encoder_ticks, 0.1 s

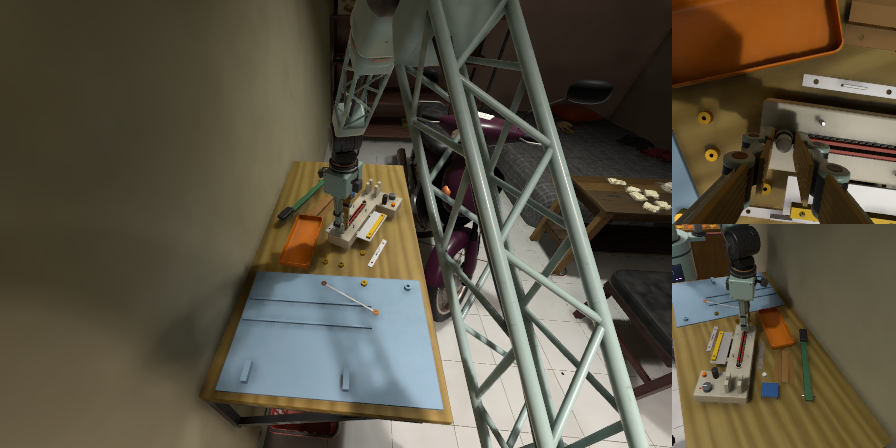R joints -19 44 100 0 36 -47, 786 256 95, -1 0 -100, 91 -42 -1, 25. Torso joints 145. Camera 63 217 760, 73 6 -68, 9 -100 0
1836,2552,3180,2053,2463,1514,25,145

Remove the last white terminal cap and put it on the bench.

1836,2553,3185,2051,2451,1516,25,145
